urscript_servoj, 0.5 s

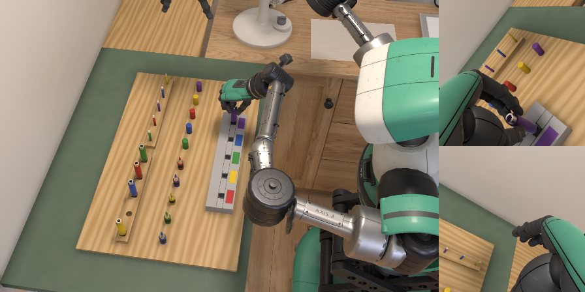R joints 133 46 -80 73 -100 93 -148, 624 -293 340, 0 1 -100, 99 -13 0, 96, tips 15 -12 123, 21 106 124, 4 106 125, -13 107 122, -28 104 102. L joints 111 -2 -88 91 56 -81 74, 487 -200 95, 9 1 -100, -93 36 -8, 8, tips 15 -33 124, 24 -58 125, 7 -55 125, -10 -43 56, -22 -42 51. Torso joints 150. Base. Camera 387 698 1121, 9 -59 -80, -99 -15 0
servoj([2.3177, 0.8103, -1.4041, 1.2717, -1.7489, 1.6294, -2.5832]) # right
rq_move(0) # right
set_thumb([0.015, -0.012, 0.123]) # right
set_index([0.021, 0.106, 0.124]) # right
set_middle([0.004, 0.106, 0.125]) # right
set_ring([-0.013, 0.107, 0.122]) # right
set_little([-0.028, 0.104, 0.102]) # right
servoj([1.9438, -0.0408, -1.5443, 1.5905, 0.9860, -1.4122, 1.2996]) # left
rq_move(234) # left
set_thumb([0.015, -0.033, 0.124]) # left
set_index([0.024, -0.058, 0.125]) # left
set_middle([0.007, -0.055, 0.125]) # left
set_ring([-0.010, -0.043, 0.056]) # left
set_little([-0.022, -0.042, 0.051]) # left
set_torso([0.150])
set_base([0.000, 0.000, 0.0000])

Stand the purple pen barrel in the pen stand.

servoj([2.3193, 0.8096, -1.4036, 1.2706, -1.7489, 1.6305, -2.5837]) # right
servoj([1.9494, -0.0390, -1.5700, 1.5974, 0.9865, -1.3937, 1.3191]) # left
rq_move(255) # left
set_thumb([0.014, -0.044, 0.121]) # left
set_index([0.023, -0.054, 0.124]) # left
set_middle([0.006, -0.049, 0.123]) # left
set_ring([-0.010, -0.044, 0.056]) # left
set_little([-0.021, -0.041, 0.051]) # left
set_base([0.000, 0.000, 0.0002])
